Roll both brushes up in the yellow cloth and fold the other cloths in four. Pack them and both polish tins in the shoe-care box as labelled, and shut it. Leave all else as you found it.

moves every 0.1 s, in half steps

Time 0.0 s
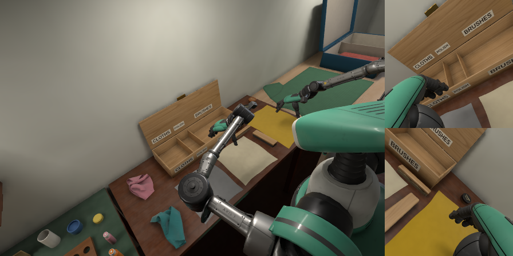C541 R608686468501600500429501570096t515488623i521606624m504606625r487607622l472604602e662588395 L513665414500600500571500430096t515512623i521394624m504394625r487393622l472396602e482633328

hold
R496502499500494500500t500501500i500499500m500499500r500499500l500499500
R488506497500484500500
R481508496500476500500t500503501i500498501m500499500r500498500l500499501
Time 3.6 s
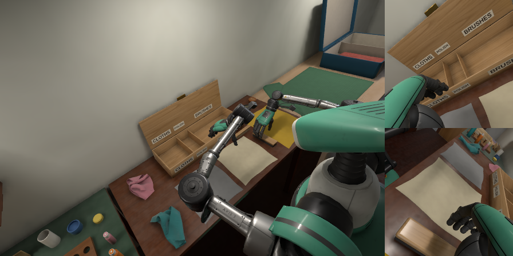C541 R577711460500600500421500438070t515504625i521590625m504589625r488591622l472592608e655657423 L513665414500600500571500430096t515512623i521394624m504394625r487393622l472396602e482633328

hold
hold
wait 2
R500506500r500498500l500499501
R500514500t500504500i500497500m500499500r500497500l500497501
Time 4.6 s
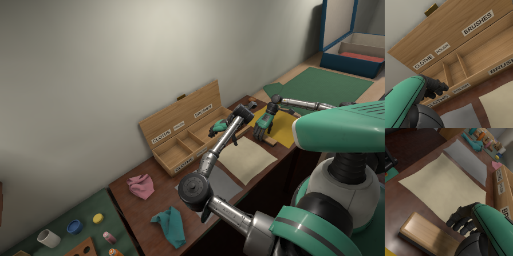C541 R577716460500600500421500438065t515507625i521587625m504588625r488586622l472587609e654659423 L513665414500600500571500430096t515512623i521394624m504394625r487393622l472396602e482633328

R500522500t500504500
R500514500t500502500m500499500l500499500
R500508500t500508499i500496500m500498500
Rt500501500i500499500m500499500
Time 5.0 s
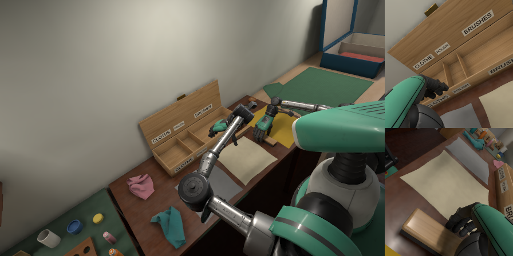C541 R577720460500600500421500438053t515514624i521581625m504583625r488583622l472585609e653661422 L513665414500600500571500430096t515512623i521394624m504394625r487393622l472396602e482633328

Rt500499500
Rt500499500i500499500m500498500r500497500l500497500
Rt500504500i500498500m500499500
Rt500509499i500495500m500498500r500495500l500495500
Rt500503500m500496500
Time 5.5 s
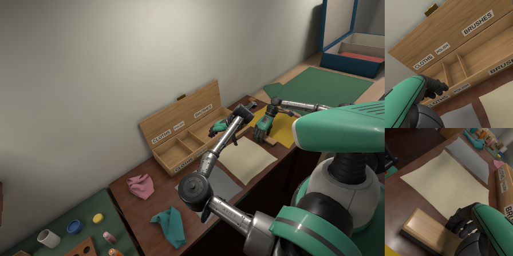C541 R577720460500600500421500438048t515517624i520579625m504582625r488580622l472582609e653661422 L513665414500600500571500430096t515512623i521394624m504394625r487393622l472396602e482633328

Rt500502500i500498500m500498500
Rt500506499i500496499m500496499
Rt500501500i501497500m500496500r500497500l500497500
Rt500501500m500495500
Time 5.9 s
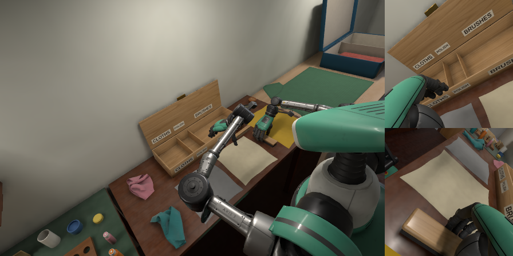C541 R577720460500600500421500438039t515521624i521575625m504577625r488577622l472579609e653661422 L513665414500600500571500430096t515512623i521394624m504394625r487393622l472396602e482633328

Rt500501500m500501500r500495500l500495500
Rt500507499i500497500m500501500
Rt501514498i499493499m500498500r500496500l500496500
Rr500498500
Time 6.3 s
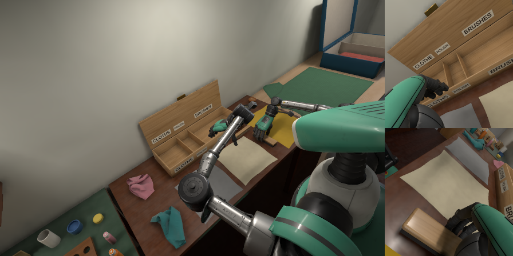C541 R577720460500600500421500438036t516523624i521574625m504575625r488573622l472573609e653661422 L513665414500600500571500430096t515512623i521394624m504394625r487393622l472396602e482633328

Rt501513498i500492499r500497499l500498500
Rt500513497i500491498m500497499l500498500
Ri500490498
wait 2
R502488500
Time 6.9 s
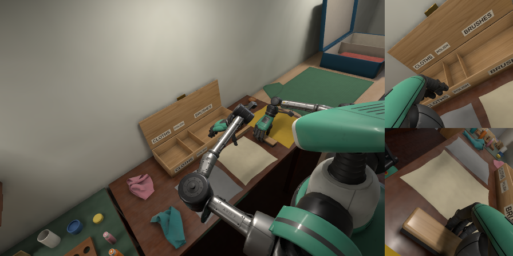C541 R577720460500600500421500438035t516523624i521573625m504574625r488573621l472572609e653661422 L513665414500600500571500430096t515512623i521394624m504394625r487393622l472396602e482633328

R504478501
R505468503500502500500
R507464504500504500500
R509466506500504500500
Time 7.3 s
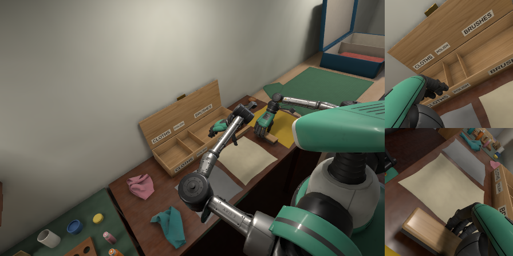C541 R578715461500600500420500439035t516523624i521573625m504574625r488573621l472572609e655658423 L513665414500600500571500430096t515512623i521394624m504394625r487393622l472396602e482633328

R509476506500504500500
R510488509500506500500
R512494509500510500500
R514498509500514500500
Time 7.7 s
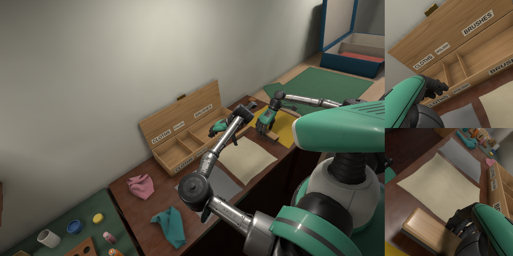C541 R580711463500600500417500444035t516523624i521573625m504574625r488573621l472572609e656655422 L513665414500600500571500430096t515512623i521394624m504394625r487393622l472396602e482633328

R516498512500518500500
R519500515500522500500
R523500516500524502500
R525500518500528500500
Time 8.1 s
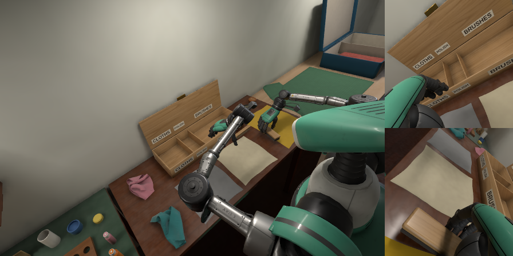C541 R584712466500600500409500458035t516523624i521573625m504574625r488573621l472572609e661650421 L513665414500600500571500430096t515512623i521394624m504394625r487393622l472396602e482633328

R525498518500532500500t499513497r500498500
R527498518500534500500
R528500521500536500500
R528500521500538500500
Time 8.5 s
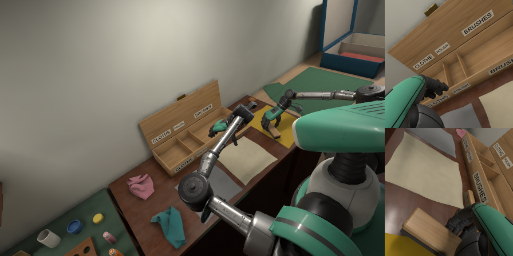C541 R590712470500600500402500481035t515523624i521573625m504574625r488573622l472572609e665638419 L513665414500600500571500430096t515512623i521394624m504394625r487393622l472396602e482633328

R530500521500540500500
R532500524500540500500
R530500523500542502500
R530500523500542502500
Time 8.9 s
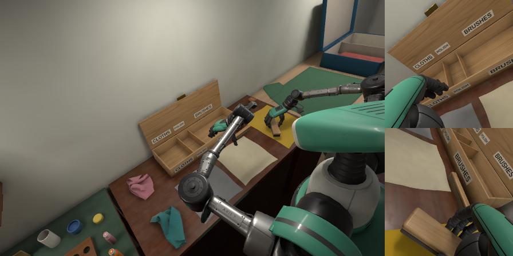C541 R596712475500600500401500511035t515523624i521573625m504574625r488573622l472572609e666626418 L513665414500600500571500430096t515512623i521394624m504394625r487393622l472396602e482633328

R530500521500542500500
R528500521500540500500
R528500521500540500500
R529500519500538500500
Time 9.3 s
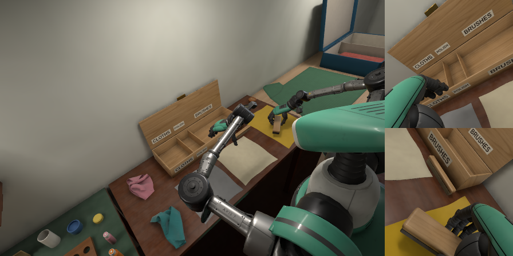C541 R601712479500600500406500535035t515523624i521573625m504574625r488573622l472572609e666619416 L513665414500600500571500430096t515512623i521394624m504394625r487393622l472396602e482633328

R527500518500538500500
R525500518500536500500
R523500517500532498500
R521500517500530498500
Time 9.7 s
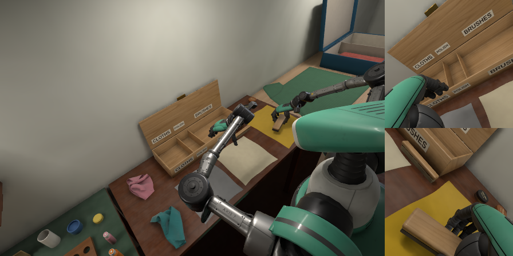C541 R606712483500600500419500558035t515523624i521573625m504574625r488573622l472572609e664613415 L513665414500600500571500430096t515512623i521394624m504394625r487393622l472396602e482633328

R519502515500528500500
R516502512500524500500
R514502509502520500500
R511500507500516500500
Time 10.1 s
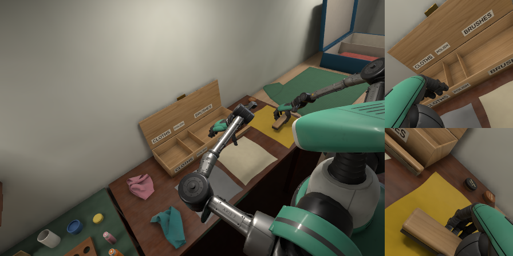C541 R610713486500600500431500572035t515523624i521573625m504574625r488573622l472572609e660609416 L513665414500600500571500430096t515512623i521394624m504394625r487393622l472396602e482633328

R509502504500512500500
R505504505500508500500
R503508503500506500500
R503510503500506500500
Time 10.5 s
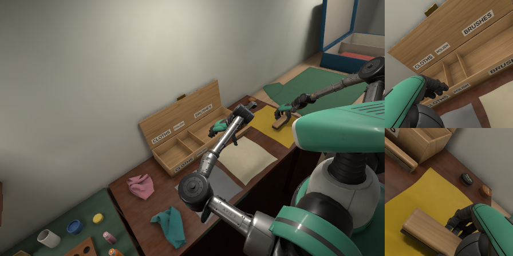C541 R611714487500600500436500576035t515523624i521573625m504574625r488573622l472572609e658608417 L513665414500600500571500430096t515512623i521394624m504394625r487393622l472396602e482633328

R504514501
R502518500500504500500
R502518500
R502516500500502500500
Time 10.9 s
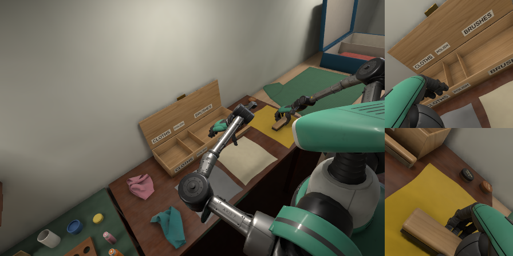C541 R612718487500600500437500578035t515523624i521573625m504574625r488573622l472572609e658610418 L513665414500600500571500430096t515512623i521394624m504394625r487393622l472396602e482633328

R502510502500502500500
Rt498514497i500491499m500498500l500499500
R500500500
hold
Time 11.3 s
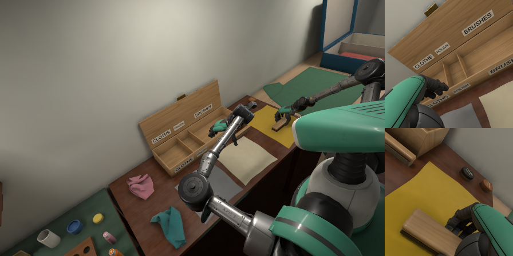C541 R612719487500600500438500579035t514523624i521573626m504574625r488573622l472572609e657611419 L513665414500600500571500430096t515512623i521394624m504394625r487393622l472396602e482633328

hold
Rt500510498i500494499
Rt500504500i500498500m500499500r500499500
R500500500t500499500i500501500m500501500r500501500l500501500
Rt500499500i500501500m500502500r500502500l500502500
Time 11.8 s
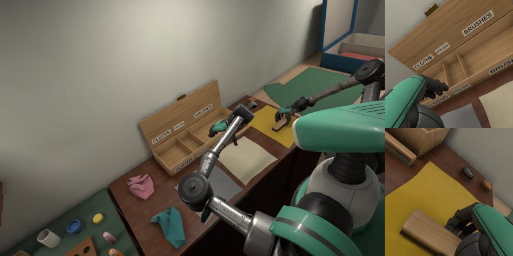C541 R612719487500600500438500579038t514521625i521574626m504575625r487574622l472572609e657611419 L513665414500600500571500430096t515512623i521394624m504394625r487393622l472396602e482633328

Rt500499500i500502500m500503500r500503500l500503500
Rt500498500i500503500m500503500r500503500l500503500
Rt500496500i500504500m500503500r500503500l500504500
Rt500496500m500501500l500504500
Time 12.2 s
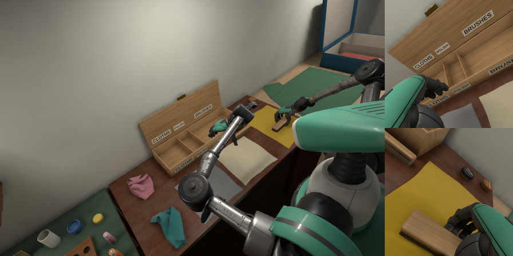C541 R612719487500600500438500579044t514518624i521577626m504578625r487577622l472576609e657611419 L513665414500600500571500430096t515512623i521394624m504394625r487393622l472396602e482633328

Ri500501500l500505500
hold
Rt501498500i500501500m500501500r500502500l500504500
Rt501496500i500503500m500503500r500504500l500504500
hold
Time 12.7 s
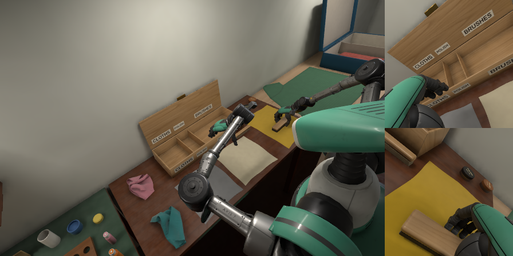C541 R612719487500600500438500579049t515515625i521579626m504579625r487580622l472582609e657611419 L513665414500600500571500430096t515512623i521394624m504394625r487393622l472396602e482633328

hold
Rm500501500
hold
Rt500498500i500502500m500502500r500501500l500502500
R500492498
R500482498t500498500m500502500r500502500
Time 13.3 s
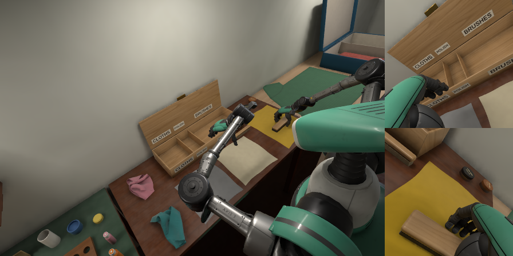C541 R612718487500600500438500579056t515511625i521582626m504582625r487583622l472585609e657610419 L513665414500600500571500430096t515512623i521394624m504394625r487393622l472396602e482633328

R500466500
R500458500t500498500i500502500m500502500r500502500l501501500
R500456498
R498458500t500497500i500503500m500502500r500502500l500502500
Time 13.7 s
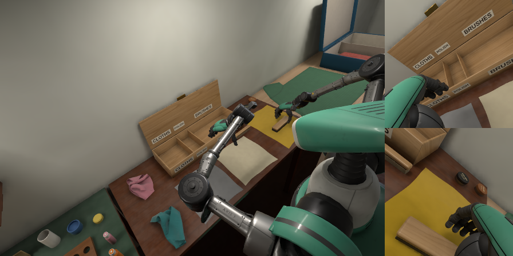C541 R612710487500600500438500579059t515510625i521584626m504584625r487584622l473587609e657605416 L513665414500600500571500430096t515512623i521394624m504394625r487393622l472396602e482633328

R486460497m500502500r500502500l500502500
R473466494t500497500i500503500m500503500r500503500l500503500
R455470492t500497500m500503500r500503500l500501500
R443472489t500497500i500503500m500503500r500503500l500502499
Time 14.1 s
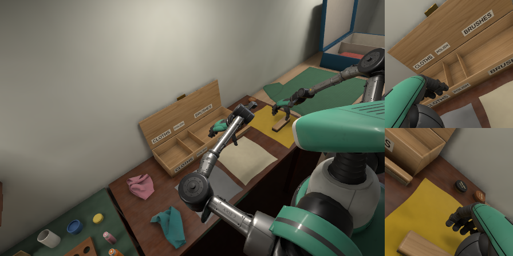C541 R607704486500600500438500579065t515507625i521587626m504587625r487587622l473590609e653599415 L513665414500600500571500430096t515512623i521394624m504394625r487393622l472396602e482633328

R445476489r500503500l500502499
R455482490t500498500
R475490494m500501500r500501500
hold
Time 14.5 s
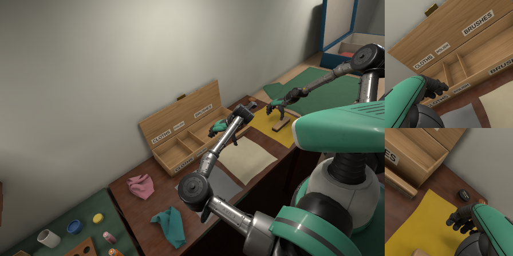C541 R598701484500600500438500579069t515505625i521589626m504589625r487590622l473588609e645594415 L513665414500600500571500430096t515512623i521394624m504394625r487393622l472396602e482633328

R500500500500500500500
hold
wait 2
Rt500498500i499503500m500495499r500499500
Rt500493500i497508500m500478491r500484497l500498501
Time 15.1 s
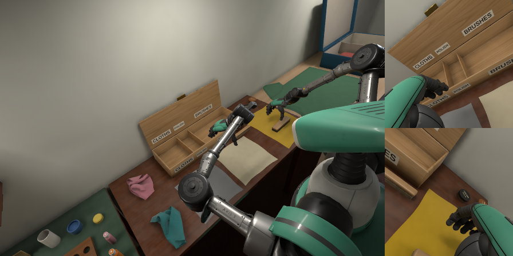C541 R598701484500600500438500579070t515504625i521589626m504588625r487590622l473588609e645594415 L513665414500600500571500430096t515512623i521394624m504394625r487393622l472396602e482633328

Rt500488500i495513499m501459469r501459479l503470497
Rt500486499i495513498m502462455r503453455l506451477
Rt500490498m502478460r502469451l505458456
Rr502489469l503481457
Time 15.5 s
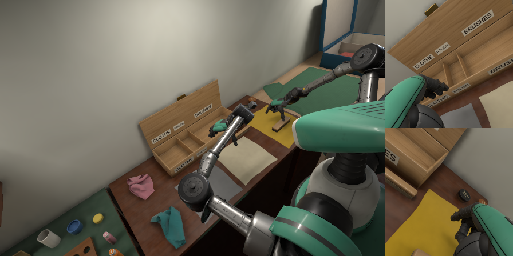C541 R598701484500600500438500579070t515490624i516605624m506545582r490541581l479540588e645594415 L513665414500600500571500430096t515512623i521394624m504394625r487393622l472396602e482633328

Rl500500474
Rr500500498
R498498498t500502501i499499501r500500498l500501496
R487498495502500500500r500501496l500499497
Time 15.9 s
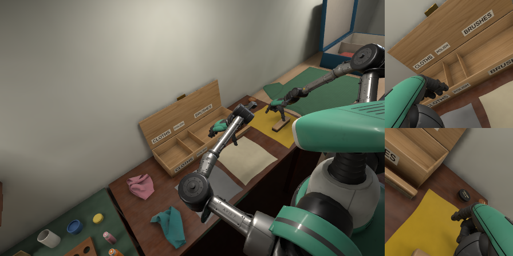C541 R598701484500600500438500579071t515488623i515605624m506543575r490540569l479540562e645593415 L513665414500600500571500430096t515512623i521394624m504394625r487393622l472396602e482633328

R471496493503500503500t500504501i500498500
R459496491505500503500i500498501
R451494489505500505500i500496501
R446494486507500506500t500503501i500495502
